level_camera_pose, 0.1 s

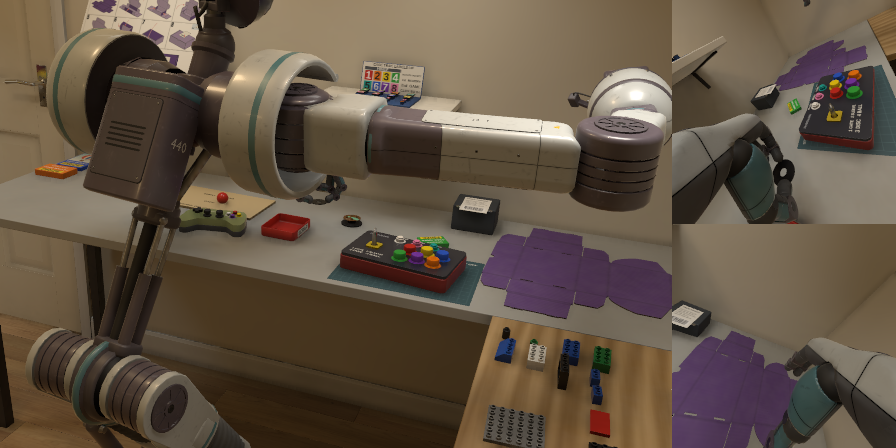R 629 447 1473, 0 100 0, 61 0 79, 119, tips 21 -14 152, 30 130 154, 6 130 155. L -16 616 1730, -1 100 1, -94 0 -34, 18, tips 24 -31 133, 26 -84 135, 9 -55 84. Base. Camera 729, 2 36 93, 100 -5 0
R657612618500600500561500579119t500500500i500500500m500500500 L496654683499600501406500466018t500500500i500500500m500500500 B500500500

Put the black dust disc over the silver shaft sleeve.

R657612618499600500561500579119 L508654674499600501404500471014t500499499i500503498
